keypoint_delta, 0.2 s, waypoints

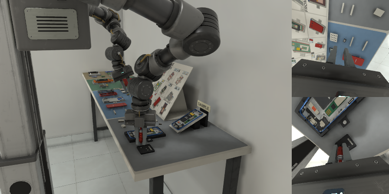R -20 398 739, 0 100 0, 99 0 -10, 15. L -95 298 1141, 32 94 15, -90 35 -26, 22. Base. Camera 430, 0 29 96, 100 0 0

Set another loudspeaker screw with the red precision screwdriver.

R498490503515499490484499511 L500500500 B500500500
